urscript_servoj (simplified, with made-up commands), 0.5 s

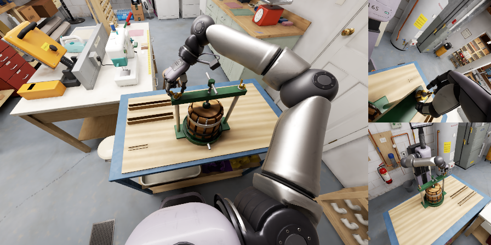R joints 117 39 77 83 -37 -79 -64, 475 -46 1168, 0 0 -100, -27 96 0, 22, tips 13 15 104, 13 62 105, 6 37 62, -8 33 55. Torso joints 828. Base. Head -10 56. Camera 121 -14 1489, 55 -10 -83, -17 -98 0
servoj([2.0387, 0.6788, 1.3437, 1.4525, -0.6470, -1.3847, -1.1114])
rq_move(187)
set_thumb([0.013, 0.015, 0.104])
set_index([0.013, 0.062, 0.105])
set_middle([0.006, 0.037, 0.062])
set_ring([-0.008, 0.033, 0.055])
set_torso([0.828])
set_base([0.000, 0.000, 0.0000])
set_head([-0.1736, 0.9732])

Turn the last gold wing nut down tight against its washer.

rq_move(224)
set_thumb([0.013, 0.023, 0.104])
set_index([0.013, 0.056, 0.105])
set_middle([0.005, 0.037, 0.062])
set_ring([-0.008, 0.034, 0.055])
set_base([0.000, 0.000, 0.0001])
set_head([-0.1752, 0.9731])
